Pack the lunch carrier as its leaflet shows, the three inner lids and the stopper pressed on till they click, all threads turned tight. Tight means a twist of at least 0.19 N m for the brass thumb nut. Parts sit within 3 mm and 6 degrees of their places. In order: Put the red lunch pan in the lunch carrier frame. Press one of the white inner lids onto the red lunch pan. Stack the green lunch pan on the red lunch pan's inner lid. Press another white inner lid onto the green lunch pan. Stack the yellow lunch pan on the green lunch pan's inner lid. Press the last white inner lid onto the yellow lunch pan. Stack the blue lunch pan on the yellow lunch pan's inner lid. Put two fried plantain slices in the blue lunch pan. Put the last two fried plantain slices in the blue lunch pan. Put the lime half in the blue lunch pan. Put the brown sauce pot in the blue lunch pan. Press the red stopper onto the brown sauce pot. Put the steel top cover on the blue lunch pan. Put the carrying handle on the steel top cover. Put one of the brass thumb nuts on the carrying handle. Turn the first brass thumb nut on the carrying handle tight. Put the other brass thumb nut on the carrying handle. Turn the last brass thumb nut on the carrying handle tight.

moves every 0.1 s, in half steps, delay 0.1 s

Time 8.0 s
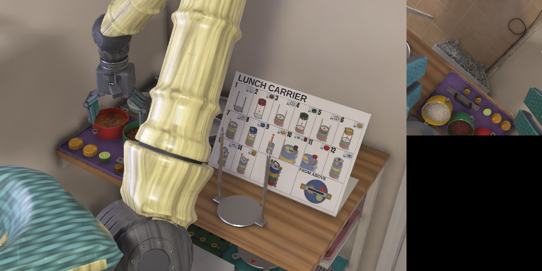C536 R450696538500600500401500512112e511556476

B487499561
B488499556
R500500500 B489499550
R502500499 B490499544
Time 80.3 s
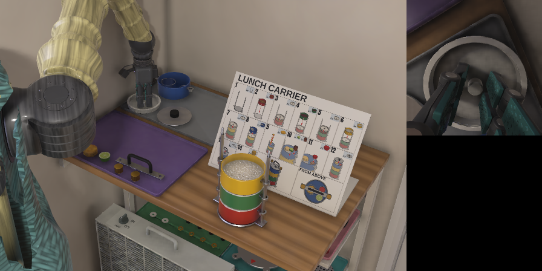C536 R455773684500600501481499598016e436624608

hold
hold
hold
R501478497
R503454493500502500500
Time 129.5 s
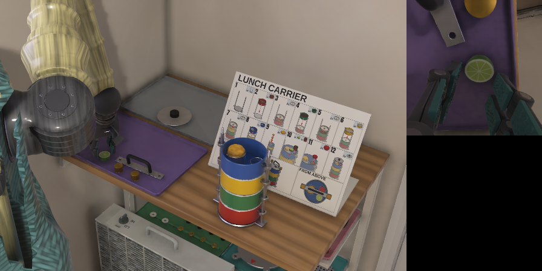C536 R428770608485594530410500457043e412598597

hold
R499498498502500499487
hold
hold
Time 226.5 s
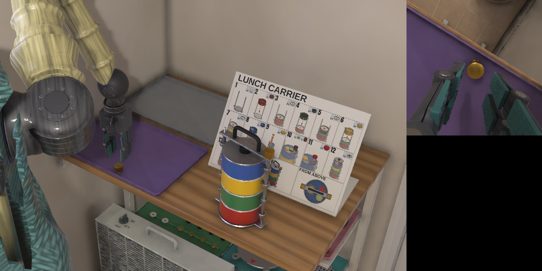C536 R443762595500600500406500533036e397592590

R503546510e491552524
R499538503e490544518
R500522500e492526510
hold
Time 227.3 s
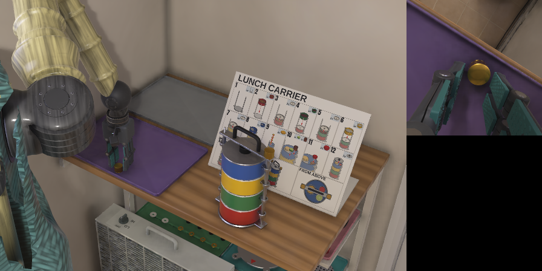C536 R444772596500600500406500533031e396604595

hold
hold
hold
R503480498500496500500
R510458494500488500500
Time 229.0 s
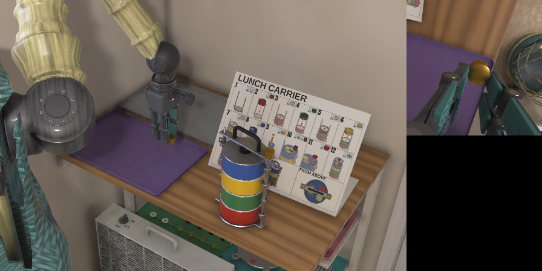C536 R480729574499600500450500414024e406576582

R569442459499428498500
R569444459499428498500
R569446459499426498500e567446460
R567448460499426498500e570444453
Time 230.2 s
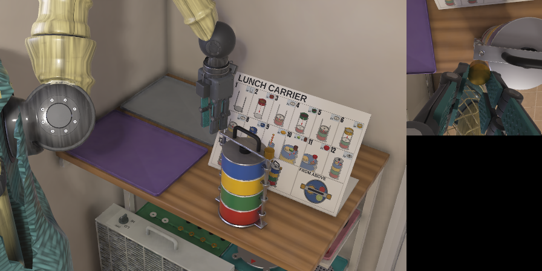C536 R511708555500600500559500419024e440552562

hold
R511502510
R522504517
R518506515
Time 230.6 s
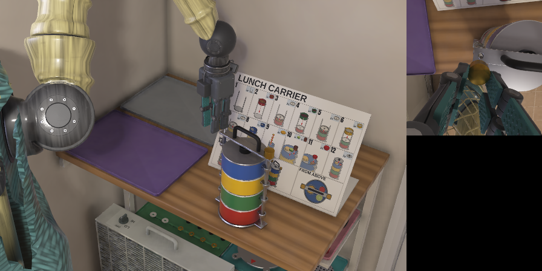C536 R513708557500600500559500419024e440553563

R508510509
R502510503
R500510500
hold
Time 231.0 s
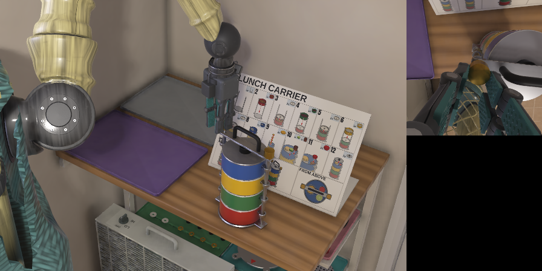C536 R515710558500600500559499419024e443555565

R500502500
hold
hold
R497504499500502500500
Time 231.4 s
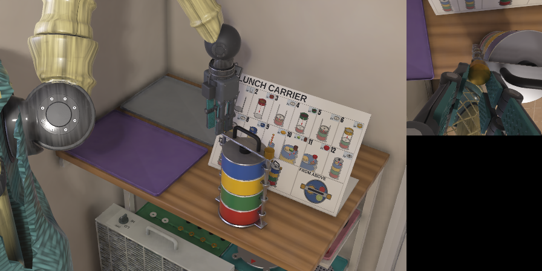C536 R515711558500600500559500419024e444555565

R498510501500512500500
R497508507501548502500e479524531
R494504513501588502500e448544552
R493502516500606500500e435558562
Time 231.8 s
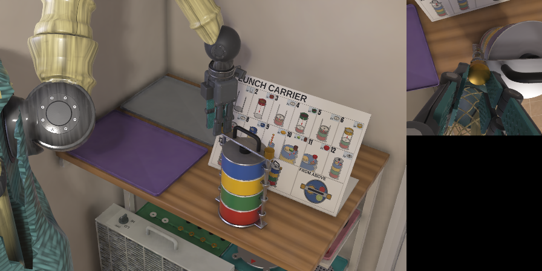C536 R514712559499600500537500407024e442558568

R496502516500608500500e438562560
R500502516500608500500e447562555
R504502514501608502500e454560548
R507502512501608502500e466558544
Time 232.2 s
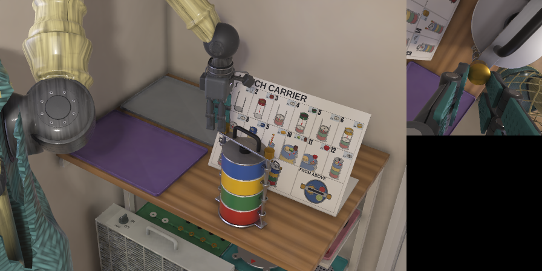C536 R515712564500600500449500414024e427573583

R509502511500608500500e472556538
R511504507500610500500
R512504504501608502500
R514504501501608502500
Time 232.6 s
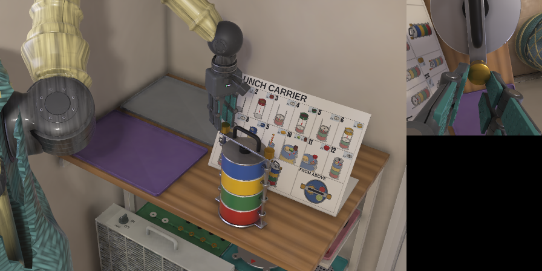C536 R517712566500600500405500467024e422582589

R512504497501608502500
R510504494501602502500
R506504494500564500500
R498504497500524500500
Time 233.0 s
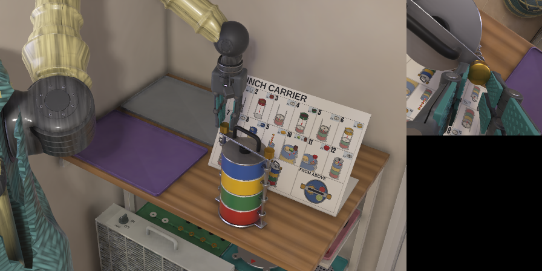C536 R521712565500600500408500540024e421592595

hold
hold
R495504499501494502510
R488504500500456500506
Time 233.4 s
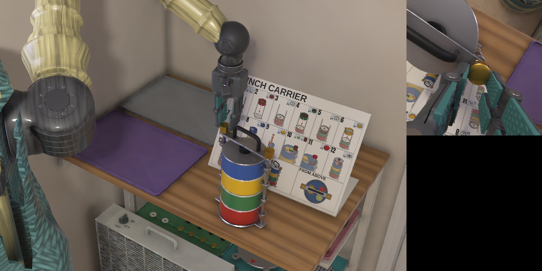C536 R521712565501600500410501543024e420593596

R485500502500416500500e505464481
R482496501500398500500e507452473
R482496497500394500500e509450472
R483498494499394498500e512450469
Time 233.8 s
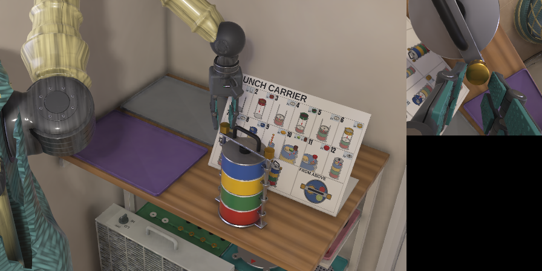C536 R517712566500600500401500483031e421587592

R484498493499394498500
R486498488499392498500
R488498484500392500500
R491498482500394500500e543442455
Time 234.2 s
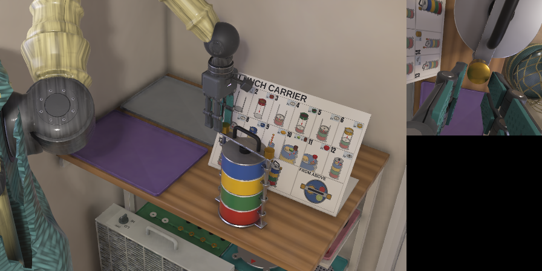C536 R514712564500600500444500417031e425576585

R497500483499394498500e552440450
R500500484499394498500e556442445
R503498482499392498500e564442440
R504498484500400500491e563448441
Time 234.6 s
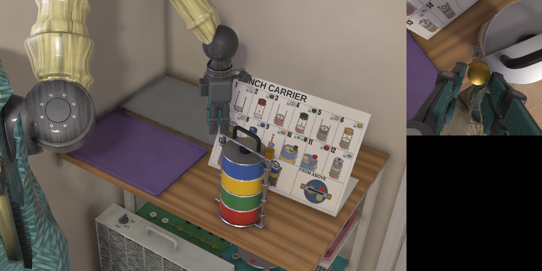C536 R514712560500600500521500402031e436563575

R501498495500472500500e515488486
R495500508500558500500e456534540
R492500519498602501500e431558564
R495500519498612501500e433566563
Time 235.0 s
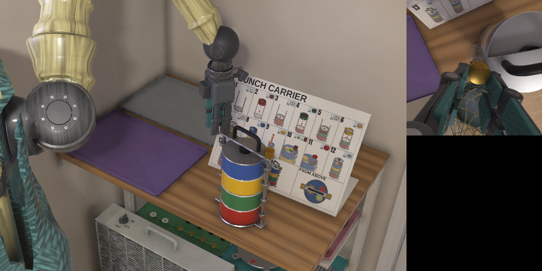C536 R514712561500600500512500401024e436563575

R500500516500610500500e440564555
R505500516500608500500
R508500514500610500500
R509500511500610500500
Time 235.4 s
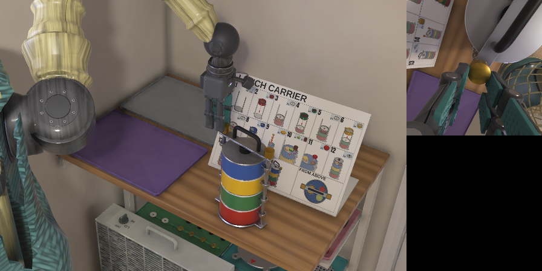C536 R515712564500600500445500417024e427573583

R512502509500610500500e480552533
R514500503503610501500e488548531
R514502501503610501500e491550531
R515502498500610500500e491548528
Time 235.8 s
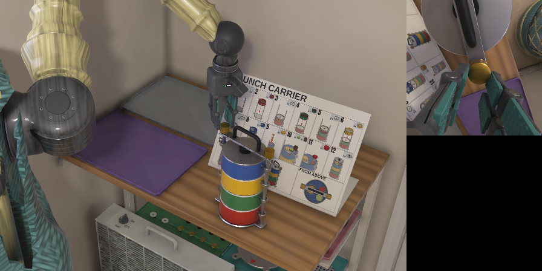C536 R518712566500600501402500482024e422584591

R514502496498604501510
R502502496500538500506
R490502499500452500500
R484498500500406500500
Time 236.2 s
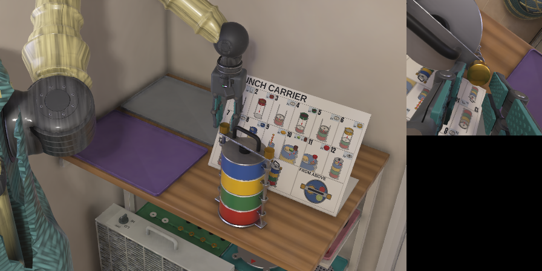C536 R519712566500600500401500516031e421590594

R480498498499394498500
R481498495499392498500e508450470
R484498493499394498500
R487498489500394500500
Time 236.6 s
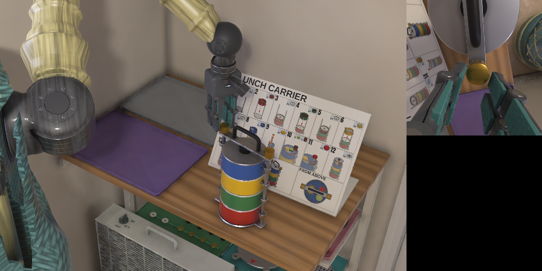C536 R515712565500600500419500441031e423580588

R489498486500394500500
R492498484500394500500e537442457
R494498483499392498500e547440451
R499498482499392498500
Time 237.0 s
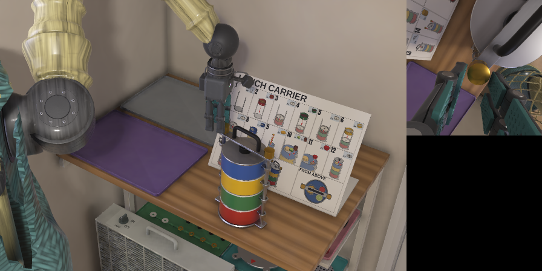C536 R514712562500600500477500403031e428572582

R503498482500392500500
R504500484500394500491e570442437
R502500492500456500500e530474473
R496498505500544500500
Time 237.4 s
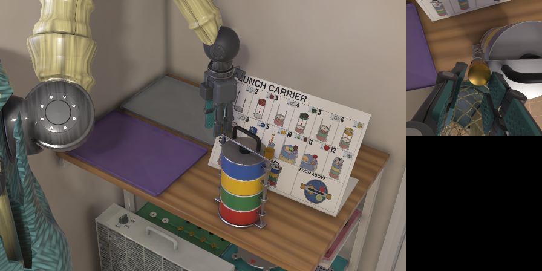C536 R514712559499600501548501412025e442558569

R491500517499596498500e433556559
R493500520499610498500e434564561
R499498517501610502500e442564556
R503498517501610502500e450562549
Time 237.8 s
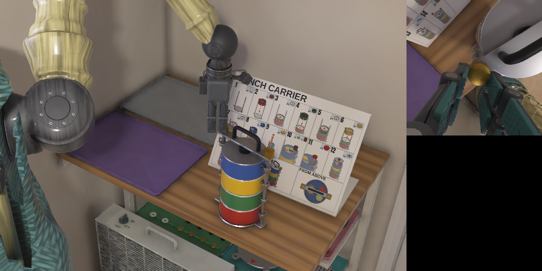C536 R514712562500600500485500401025e432567578

R507500515500610500500
R510500513500610500500
R512500512500608500500
R514500508500608500500
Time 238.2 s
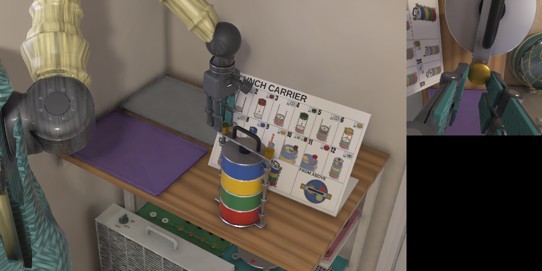C536 R516712565500600500418500442025e423580588

R514500503502608499500
R514500501502608499500
R515500498500608500500
R511500496500580500500
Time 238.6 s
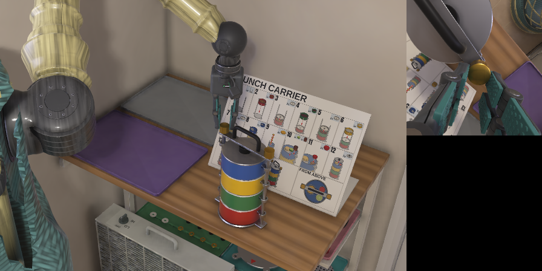C536 R519712566500600500402500519025e420590594

R503500498500538500500
R499500498
hold
R497500499500500500510
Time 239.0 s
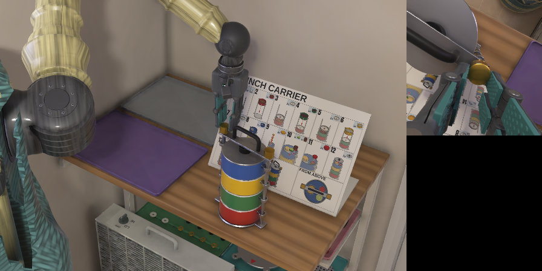C536 R521712565500600500410500544025e420595597

R493500500500472500506
R485500502500428500500e501470483
R482498501502402499500e502456476
R482498497501394497500e504454472
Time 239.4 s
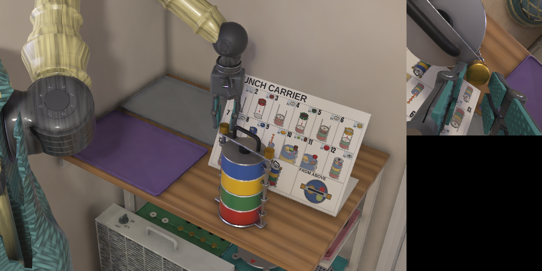C536 R519713566499600500401499511031e420592595

R481498495499392498500e507452473
R484498493499394498500e513452471
R487498489500394500500e521450469
R489498486500394500500e526448466
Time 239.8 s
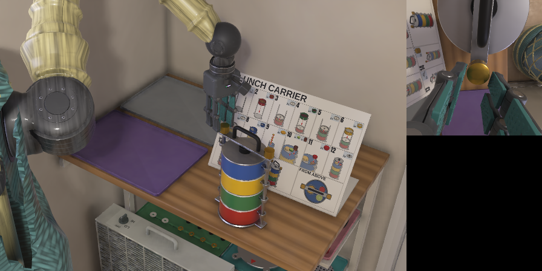C536 R515712565500600500423500436031e422581589

R491498485499394498500e533446462
R492500484499394498500e540444457
R496498481499394498500e547444453
R500498481500392500500e555444448
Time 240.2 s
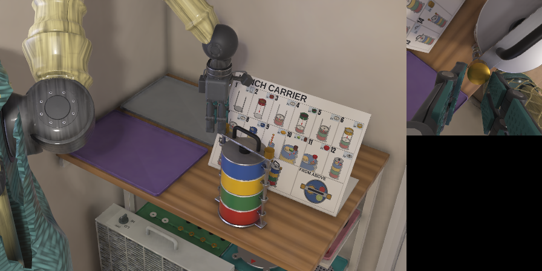C536 R513712561500600500492500400031e430570581

R505498481500390500500e567442441
R504500491500438500491e538468466
R498500504500528500500e478516518
R493500516498590501500
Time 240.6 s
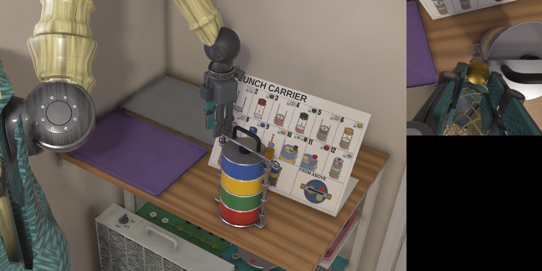C536 R514712559499600501546501411025e441559570

R495500519497608499500e434564561
R500500519500610500500
R505500516503610501500
R508500514500608500500
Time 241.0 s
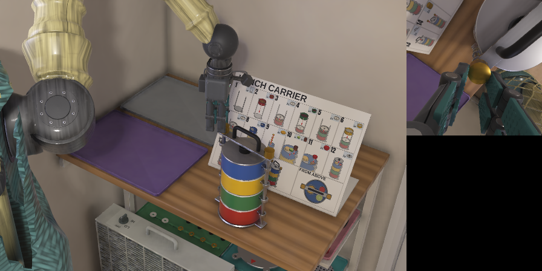C536 R514712562500600500469500405025e429571581

R509500511500608500500
R512500509500608500500
R515502505500610500500e485548530
R515502502500610500500
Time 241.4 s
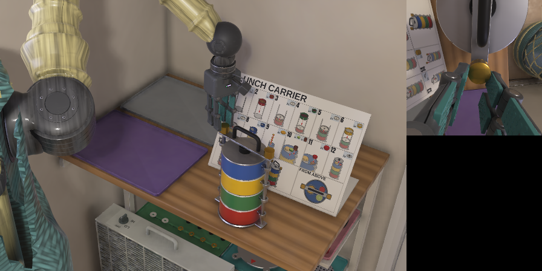C536 R516712566500600500410500456025e421583590

R515502498500608500500
R515502493500608500500
R508502493500568500506
R493502497500486500500
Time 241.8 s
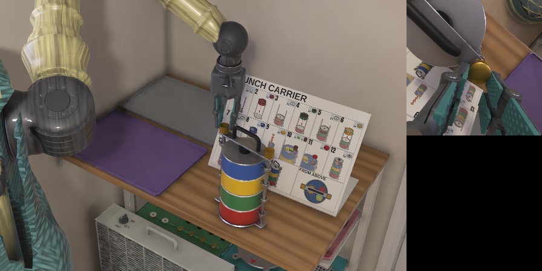C536 R520712566500600500405500531025e420592595

R485500498500420500500
R483498499499396498500
R482498497499394498500e505454474
R483498494499396498500
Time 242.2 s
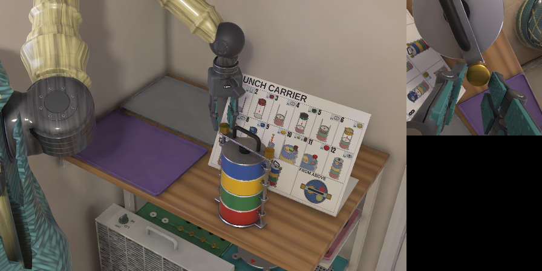C536 R517713565500600500406500466031e421586591

R485498490500396500500
R487498487500398500500
R491498485499398498500e530448464
R493498485499398498500
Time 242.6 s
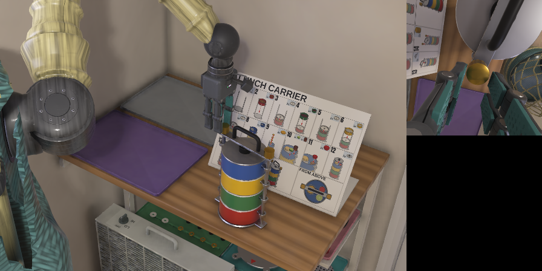C536 R514712563500600500448500414031e424578587

R497498483500396500500
R499498482500394500500e553442452
R503500482499394498500e560442445
R505498485499408498491e556452450
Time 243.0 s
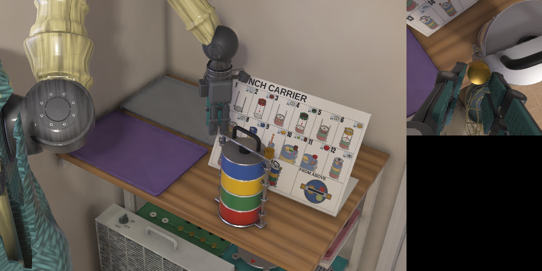C536 R514712560500600500525500403031e433566577

R501498497500482500500
R495498510500562500500
R494498517500602500500
R497500518500610500500e443560553
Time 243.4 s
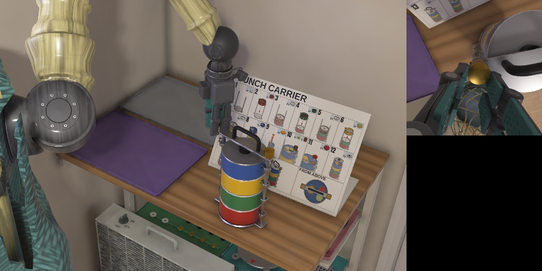C536 R514713560500600500522500402025e436563575

R500500516500608500500
R505500516500606500500
R508500514500604500500
R511500510500604500500
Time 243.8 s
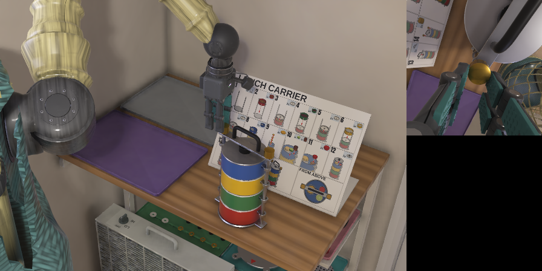C536 R514712564500600500445499416025e425576585

R511500507502604499500
R514500503502606499500
R515500502500608500500
R515502498500610500500
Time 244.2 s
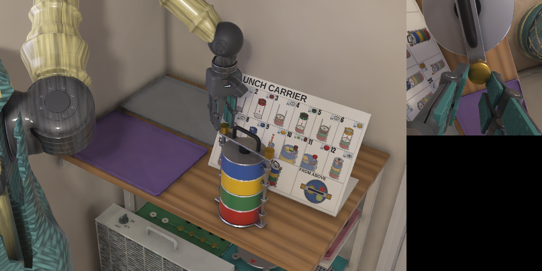C536 R517712566500600500402500479025e420587592

R516502495500608500500
R510502494501580502500
R501502495500538500500
R498502497500510500500
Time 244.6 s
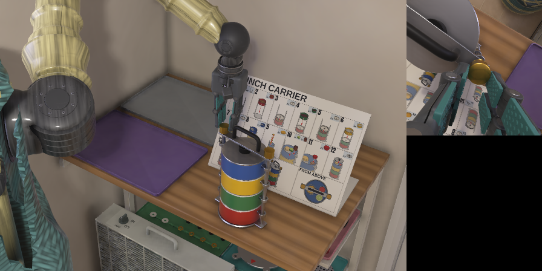C536 R521712565500600500409500542025e420595597

hold
R496502498500500500510
R492502498500472500505e500486493
R485500502500430500500
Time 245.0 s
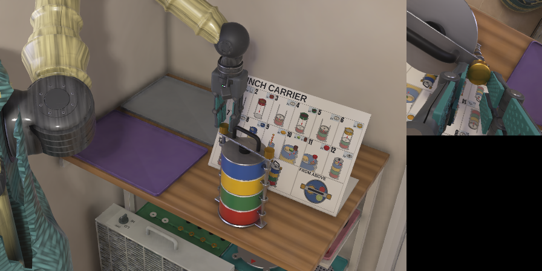C536 R520713565500600500409500541034e420596597

R482498501500404500500
R482498497499394498500
R481498495499394498500e507452473
R483498494499396498500
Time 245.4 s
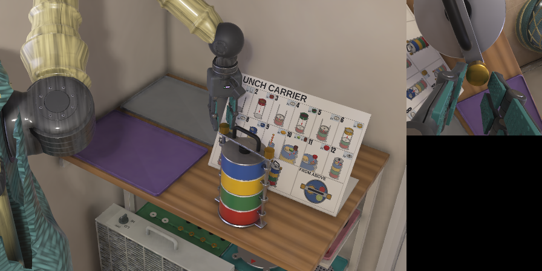C536 R517713565500600500404500471030e420589593

R487498489500398500500
R489498486500398500500
R492498486499398498500e528450465
R493498485499396498500e535446461
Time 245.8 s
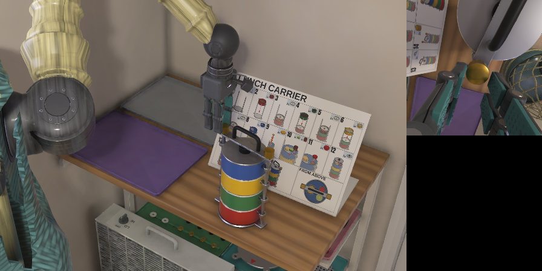C536 R514713563500600500460500408030e425575585

R497498483500394500500e545446459
R500498481500394500500e552444455
R503500482499394498500e558444449
R503500486499420498492
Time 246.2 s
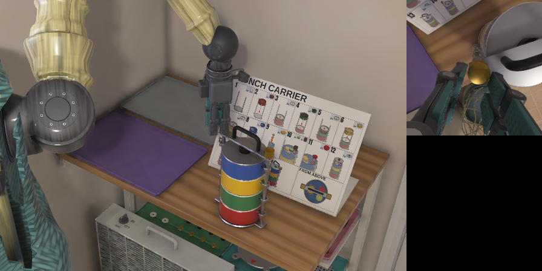C536 R514713559500600500528500404030e433566578

R497498499500500500500
R494498513500572500500
R494498517500604500500e439558553
R499498517500610500500e445558549
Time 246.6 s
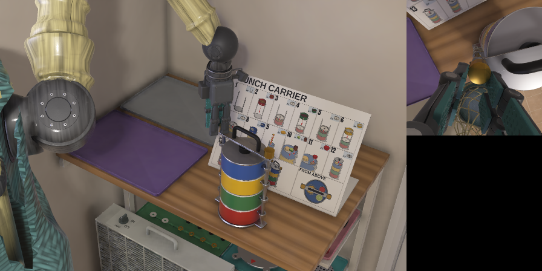C536 R513713560500600500518500402025e434565577

R503500517501608502500e454558544
R507500515500606500500e458556539
R507500512500604500500
R511500510500604500500
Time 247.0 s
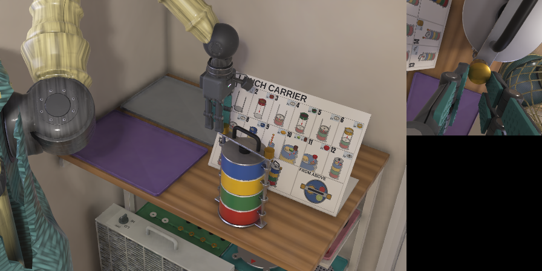C536 R515712564500600500434500425025e422580588

R513500506500604500500
R514502503500606500500
R514502501500608500500
R514502496500608500500
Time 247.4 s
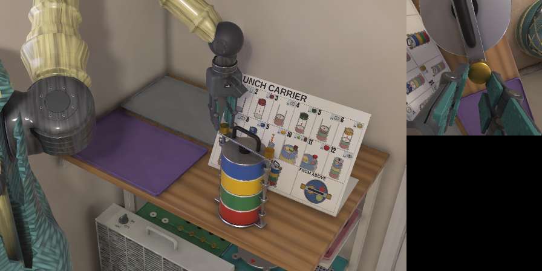C536 R518712566500600500401500483025e420588593

R514502492501602502506
R501502495500536500500
R490500499499452498500
R482498501499406498500e501460478
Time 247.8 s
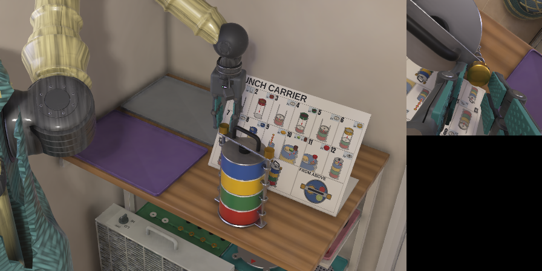C536 R519713566500600500401500516031e419594596

R482498497500394500500e508452474
R483498494500394500500e510454473
R486498492500396500500
R486498492499398498500
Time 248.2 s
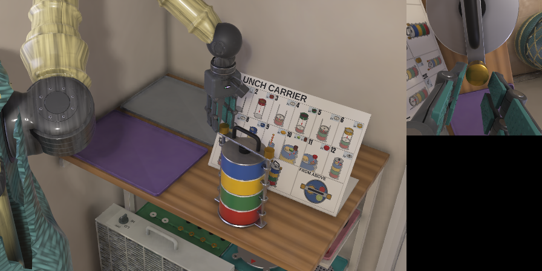C536 R515713565500600500419500441031e421583590

R488498488499398498500
R491498485500398500500
R494498483500398500500e540444462
R499498482500398500500e546442456
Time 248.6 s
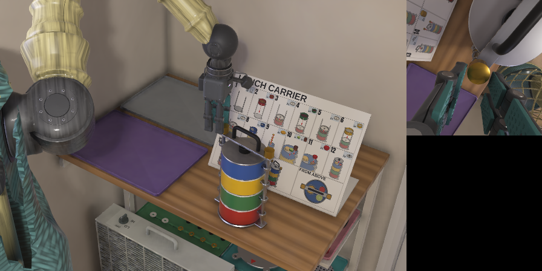C536 R513713562500600500482500402031e427573583

R500498481499396498500e551444453
R503500482499396498500e556446450
R503498489500428500491e542464465
R498500501500508500500e491508508
